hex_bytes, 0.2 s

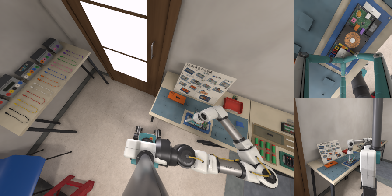R 403 938 132, 0 100 0, -36 0 -93, 0, tips 0 -5 168, 6 3 169, -5 3 169. Base. Camera 949, -1 93 36, 100 1 0

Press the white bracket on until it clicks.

7FF806866800800800FFF8007FD7F27F27FA7E881E7EA7E9800800800
